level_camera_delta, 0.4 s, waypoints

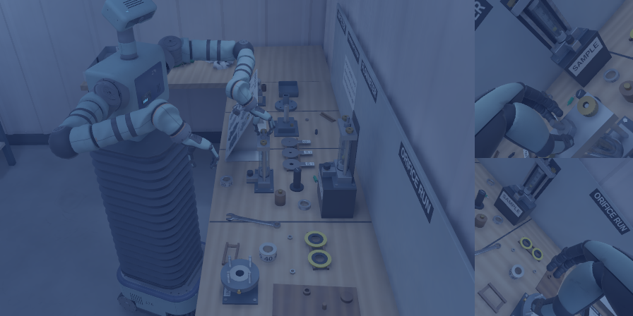R -135 766 1097, 0 100 0, 100 0 -4, 40, tips 12 13 104, 20 65 105, 5 66 105. L 64 908 1503, -1 100 -1, -100 -1 10, 26, tips 13 -20 105, 20 -58 105, 5 -58 105. Base. Camera 1148, -2 56 83, 100 4 0

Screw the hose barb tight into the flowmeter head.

R500500499500500500501t500499500i501500500m500500500 L501507500501454499500t500500500i500500500m500500500 B500500500
